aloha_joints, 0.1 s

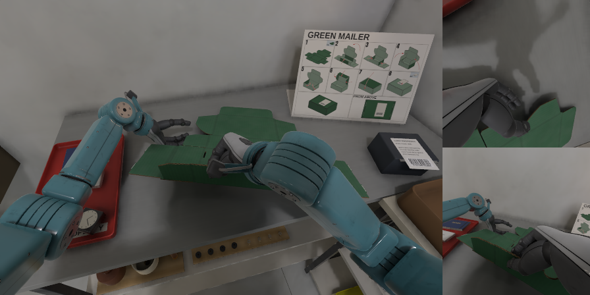R joints 41 13 -48 134 16 -100 75, 413 17 988, 3 49 -87, 100 -2 3, 0, tips 16 40 124, 22 52 125, 4 51 125. L joints 51 14 -21 61 57 -74 127, 657 117 874, 45 -87 -20, 11 -17 98, 36, tips 15 -21 125, 21 -72 126, 5 -72 125. Torso joints 296. Base. Head 0 48. Camera 151 0 1349, 67 0 -74, 0 -100 0
[0.889, 0.239, -0.359, 1.061, 1.001, -1.292, 2.215, 0.37, 0.015, -0.021, 0.125, 0.021, -0.072, 0.126, 0.005, -0.072, 0.125, 0.719, 0.227, -0.830, 2.333, 0.286, -1.745, 1.301, 0.00, 0.016, 0.040, 0.124, 0.022, 0.052, 0.125, 0.004, 0.051, 0.125, 0.296, 0.000, 0.000, 0.000, 0.002, 0.836]

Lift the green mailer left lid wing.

[0.961, 0.136, -0.393, 0.903, 0.951, -1.218, 2.208, 0.28, 0.015, -0.025, 0.125, 0.021, -0.065, 0.126, 0.005, -0.067, 0.125, 0.719, 0.228, -0.828, 2.333, 0.289, -1.743, 1.299, 0.00, 0.020, 0.074, 0.106, 0.019, 0.032, 0.114, 0.005, 0.040, 0.119, 0.296, 0.000, 0.000, 0.000, 0.003, 0.836]
